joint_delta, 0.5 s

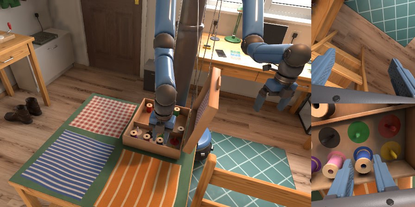R joints 7 33 54 0 -87 16, 620 -282 839, 0 1 -100, 40 92 0, 36. L joints -8 36 78 0 -113 8, 622 141 995, 0 0 -100, 0 100 0, 94. Torso joints 730. Base. Camera 1171 -422 1465, -77 15 -62, 13 99 8

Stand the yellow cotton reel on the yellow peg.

R494392728494402506500 L500500501500500500500
